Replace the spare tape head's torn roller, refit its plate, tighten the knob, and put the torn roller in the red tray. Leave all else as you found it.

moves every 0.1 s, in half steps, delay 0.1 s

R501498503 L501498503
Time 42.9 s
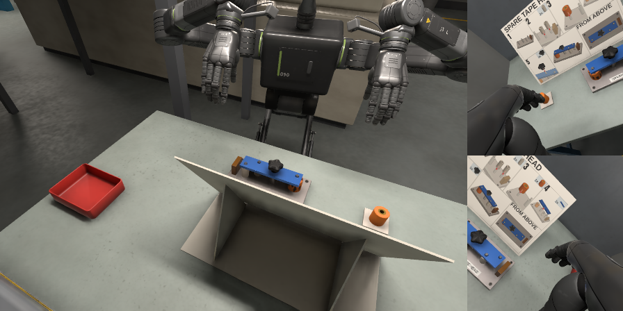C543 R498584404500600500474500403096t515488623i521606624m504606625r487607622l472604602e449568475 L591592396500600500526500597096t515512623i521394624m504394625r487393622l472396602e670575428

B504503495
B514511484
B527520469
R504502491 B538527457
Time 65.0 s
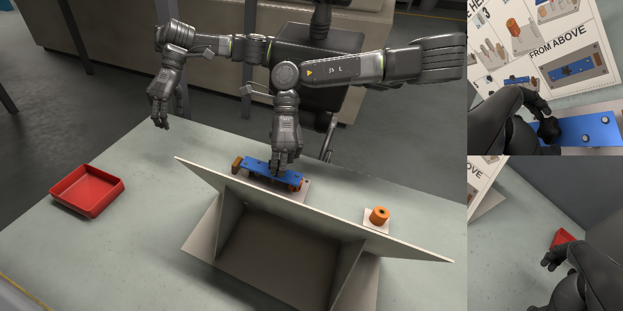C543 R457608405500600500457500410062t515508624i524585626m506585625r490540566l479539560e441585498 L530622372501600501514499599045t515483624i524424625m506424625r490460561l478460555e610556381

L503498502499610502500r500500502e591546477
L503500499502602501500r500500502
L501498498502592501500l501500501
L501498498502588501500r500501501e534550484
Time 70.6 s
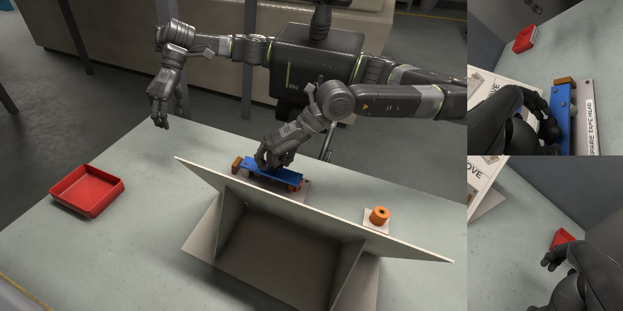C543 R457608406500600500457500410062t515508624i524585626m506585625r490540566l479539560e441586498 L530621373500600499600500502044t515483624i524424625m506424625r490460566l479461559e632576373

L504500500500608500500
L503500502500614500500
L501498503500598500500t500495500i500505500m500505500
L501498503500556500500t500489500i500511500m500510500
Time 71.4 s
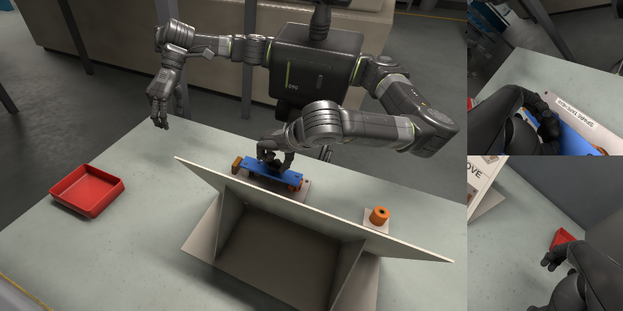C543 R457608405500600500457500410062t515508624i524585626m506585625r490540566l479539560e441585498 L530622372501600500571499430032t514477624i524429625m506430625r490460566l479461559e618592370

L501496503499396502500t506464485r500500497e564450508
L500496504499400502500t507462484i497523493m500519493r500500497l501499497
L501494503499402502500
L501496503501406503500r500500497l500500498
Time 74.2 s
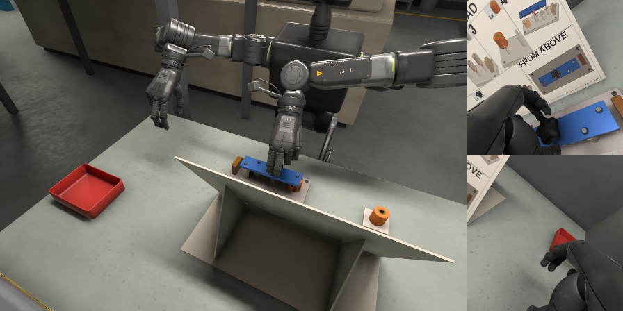C543 R457608405500600500457500410062t515508624i524585626m506585625r490540566l479539560e441585498 L530622373501600500535500594044t515483624i524424626m506424625r490460563l479461557e615557380

L503500499502600501500r500500502e570550480
L502498497501592503500l500500501
L501498498501586503500
L503498499502588501500
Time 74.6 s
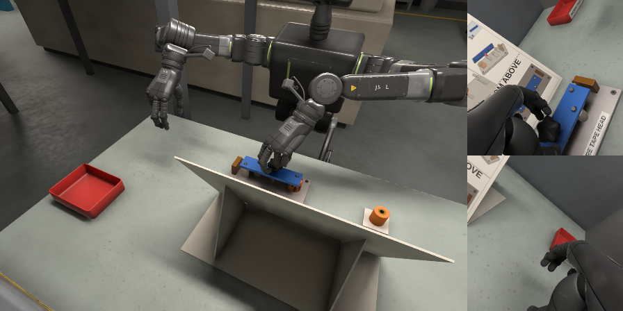C543 R457608405500600500457500410062t515508624i524585626m506585625r490540566l479539560e441586498 L530622373500600499592500539044t515483624i524424626m507424625r490460566l478461559e632568375

L503498499502586501500e496586476
L503498499502592501500e472614473
L503502499501600498500e447608478
L503500499500608500500
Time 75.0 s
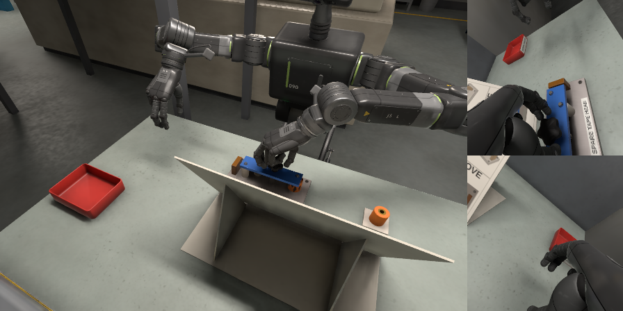C543 R457608405500600500457500410062t515508624i524585626m506585625r490540566l479539560e441585498 L530621373500600500599500486044t515483624i524424626m507424625r490460566l478461559e631582371

L501498503500614500500
L501496503502596501500t500495500i500506500m500505500
L501498503500556500500t500490500i500511500m500510500
L503498502t500495500i500505500m500505500
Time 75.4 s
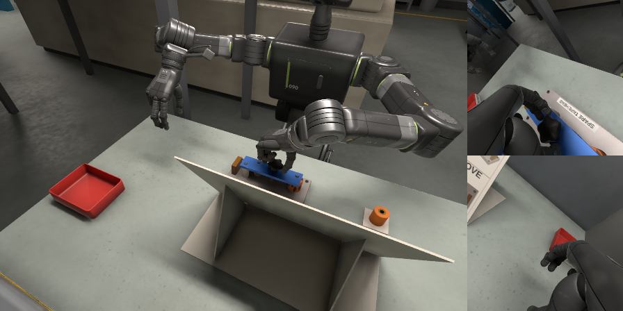C543 R457608405500600500457500410062t515508624i524585626m506585625r490540566l479539560e441585498 L530622372500600501559501420039t515480624i524427626m507427625r490460566l478461559e613593371

Lt500491499i499503499m499503499r500500499l501500499
Lt502476493i498510496m499508496r500500497l501500497
L502498501500500500500t503471490i498514496m499511495
Lt504474491i499513496r500500497l501500497
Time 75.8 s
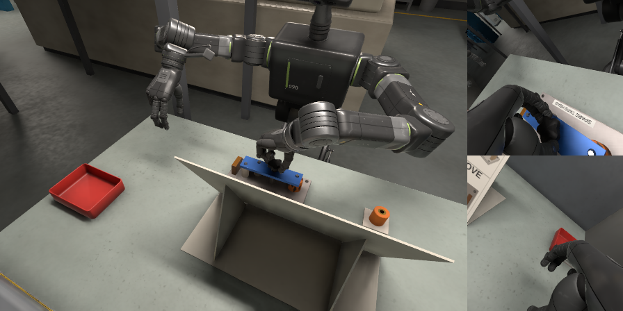C543 R457608405500600500457500410062t515508624i524585626m506585625r490540566l479539560e441585498 L530622372500600500557500418030t514476624i524430625m506431624r490459565l479461558e612593371

Lt504472491i498516496m500513496r500500497l501500498
L501496503500478500500t504467488i498519495m500515495r500500497l500500498e520494499
L501496503500434500500t505463485i497520494m500517494r500500497l500500498
L503496502500402500500t505461483i497520493r500500497l500500498
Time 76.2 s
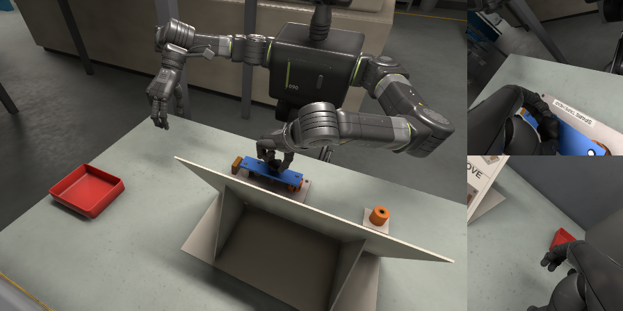C543 R457608405500600500457500410062t515508624i524585626m506585625r490540566l479539560e441586498 L530622372500600500560500420029t515476624i524431625m506432624r490460561l479461555e614592371

L503496502499394502500t504466487i498517495m500513495l500499498e583470503
L502496501499396502500t504470490i498515496m500512496r500499497l500499498e570446509
L502498501499400502500t505468488i498516495m499513495
L502498501500402500500t505467488r499499499l500499499
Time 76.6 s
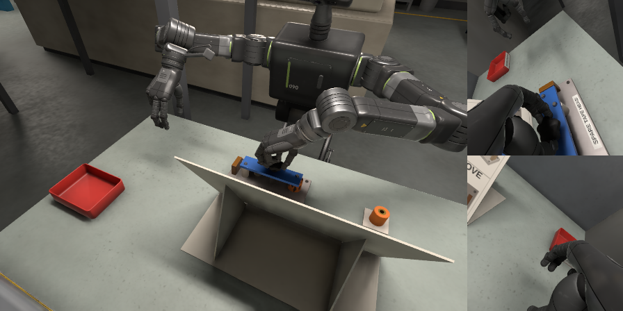C543 R458608405500600500457500410062t515508624i524585626m506585625r490540566l479539560e441585498 L530622372500600500599500487029t514475624i524432625m507432625r491459557l479460552e631583371

L501498503502404501500t505472491i498514496m500511496r499499499
L501498503500404500500t505471490i498515496m500512496l500499499e482444510
L501498503500404500500i498514496m500511496r500498499
L501498503500394500500t505472491e436444514
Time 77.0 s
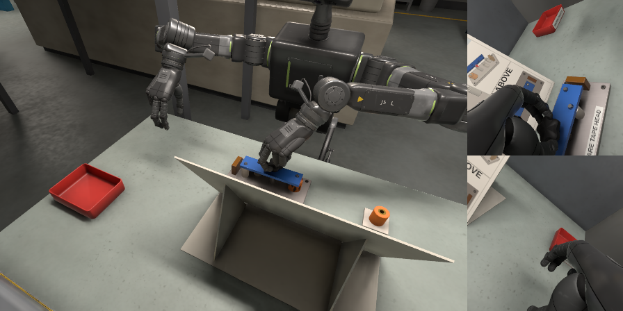C543 R458608405500600500457500410062t515508624i524585626m506585625r490540566l479539560e441586498 L530622372500600500585500552029t514475624i524431625m506432625r490458556l478459551e629573373

L502498501500386500500
L502498501499382497500t506471490m500512495e394456520
L500498500499380497500
L500498500499380497500
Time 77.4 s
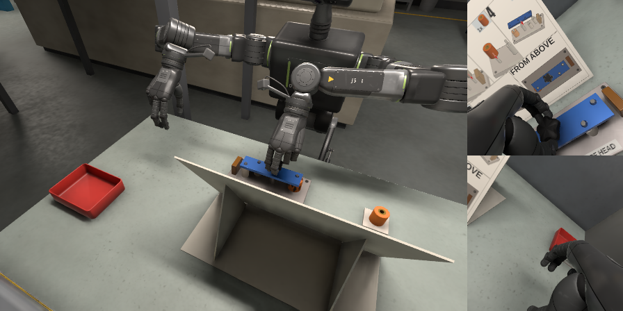C543 R457608405500600500457500410062t515508624i524585626m506585625r490540566l479539560e441585498 L530622372499600500533500594029t514475624i524431625m506432625r490457556l478459551e616566376

L502498501501380498500t506469489i498515495e394478536
L502498501501380498500m499513495e399456554
L502496501499380497500i498516495e403462559
L502496501498380499500t507468488
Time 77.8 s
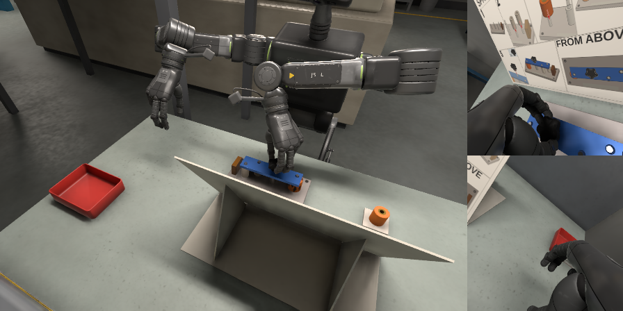C543 R457608405500600500457500410062t515508624i524585626m506585625r490540566l479539560e441585498 L530622373500600500443500582029t514475624i524431625m506432624r490457556l478459551e591558386

L502496501500390500500t505476493i498512497m500509497
L502496501503432499500t501493499i499504499m500503499
L502496501503480499500t500501500i500499500m501500500
L502496501500544500500t501501500m500499500e515472507
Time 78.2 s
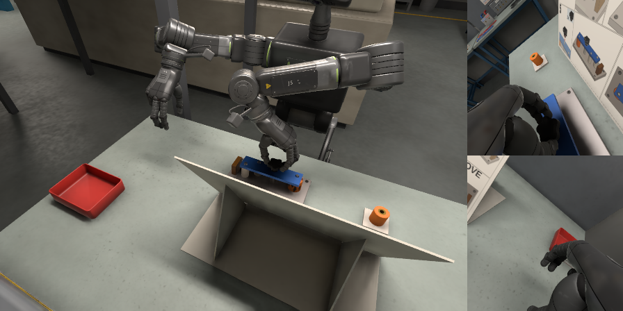C543 R457608405500600500457500410062t515508624i524585626m506585625r490540566l479539560e441586497 L530622372500600499406500535030t513476624i523431625m505431625r490457556l478459551e583562389

L502498501500592500500t501502500i500498500m500499500e541448507
L503498502501614498500t501502500i500498500m500498500
L503498502501618498500t500507500i500494500m500494500r500501502l500501501
L503498502502616501500t501506500i500496500m501493500r500502504l500501503
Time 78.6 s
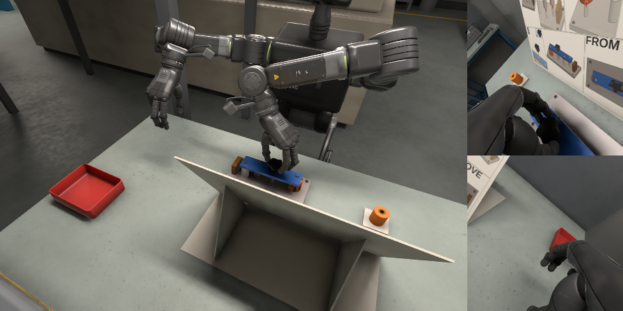C543 R457608406500600500457500410062t515508624i524585626m506585625r490540566l479539560e441586497 L530622372500600500436500577035t514479624i524428625m505429625r490457556l478459551e590555389

L503498502502618501500t501503500m501497500r500503505l501502506
L503496502502616501500r500501506
L503498502500618500500m500501500e606526468
L502498501499614502500i500499500r500500504l500500502
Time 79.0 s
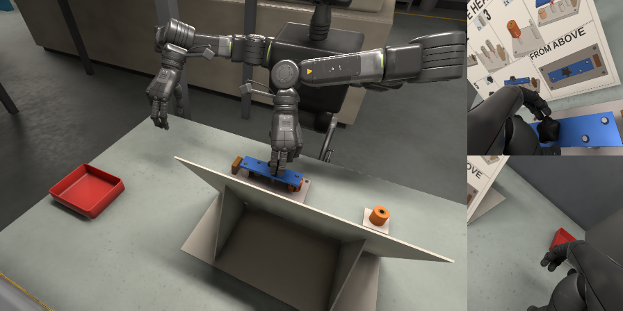C543 R457608405500600500457500410062t515508624i524585626m506585625r490540566l479539560e441586497 L530621373501600500514500599044t515483624i524424625m506424625r490460561l479461556e610555382

L503498499501612503500r500500502l500500502
L503500499502602501500r500500502e572552480
L504498498502592501500l500500502
L503498499502586501500
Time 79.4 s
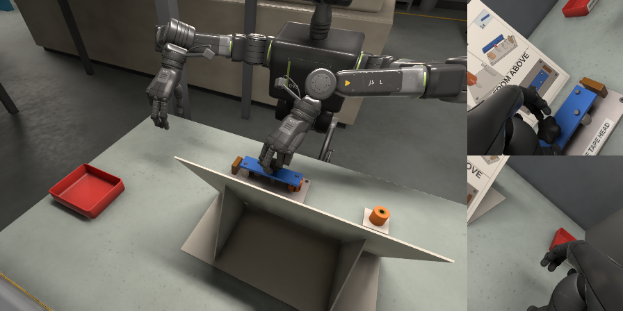C543 R458608405500600500457500410062t515508624i524585626m506585625r490540566l479539560e441585498 L530621373501600500580500560045t515483624i524424625m506424625r490460565l479461558e628563377

L503498499502584501500e516544486
L503500499502584501500
L503498499502586501500
L503500499502592501500e466556483
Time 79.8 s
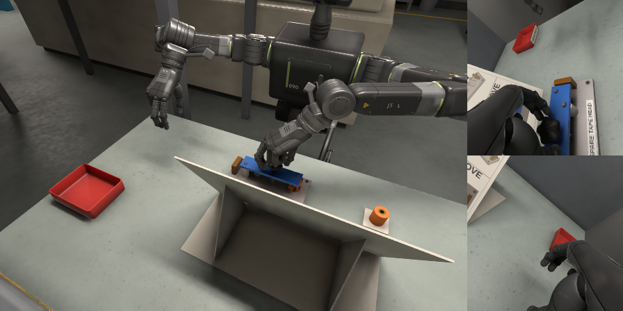C543 R457608405500600500457500410062t515508624i524585626m506585625r490540566l479539560e441585498 L530621373501600500600499503045t515483624i524423625m506424625r490459566l478461560e632573374

L500498500500600500500
L499498502500606500500
L501498503500614500500e403528500
L503498502500620500500
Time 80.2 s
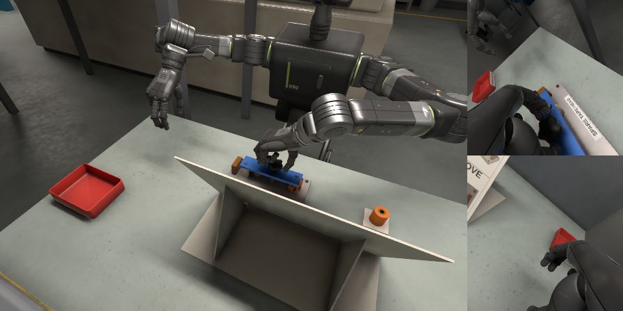C543 R457608405500600500457500410062t515508624i524585626m506585625r490540566l479539560e441585498 L530621372500600500573500431045t515483624i524423625m506424625r490459566l478461560e617584371

L503498502500610500500t500497500i500503500m500503500
L502500504500570500500t500491500i500509500m500508500
Lt500488500i500512500m500511500
L506498499t501490498i499504499m500504499r500500499l501500499
